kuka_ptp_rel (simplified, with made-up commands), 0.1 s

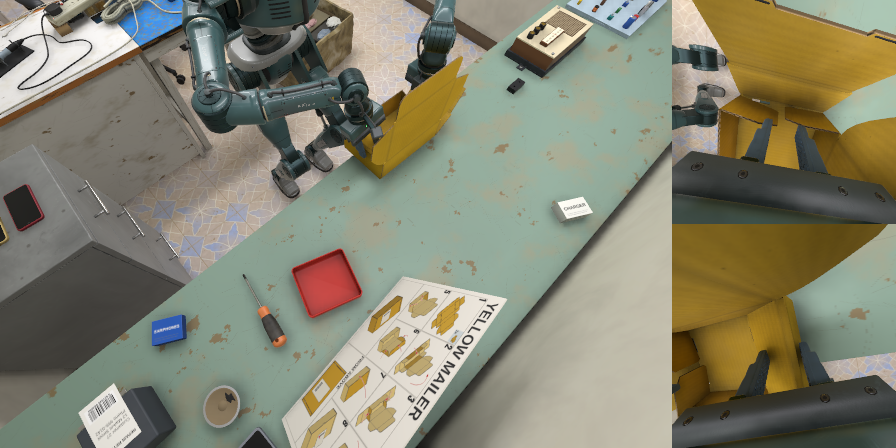R joints 83 34 -84 94 78 -78 63, 524 -100 866, 21 16 -97, -3 -99 -17, 42. L joints 99 24 -104 82 -81 80 -36, 525 104 877, 2 -1 -100, 100 -2 2, 33. Torso joints 314. Base. Camera 868 -527 1576, -30 26 -92, 68 74 -2

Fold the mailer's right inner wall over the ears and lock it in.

R: PTP_REL {A1 0.34, A2 -0.98, A3 -1.79, A4 0.86, A5 -3.56, A6 -0.48, A7 2.28}
R: GRIP(44.9)
L: PTP_REL {A1 -0.12, A2 -0.12, A3 0.09, A4 -0.38, A5 0.28, A6 0.19, A7 -0.23}
L: GRIP(33.6)
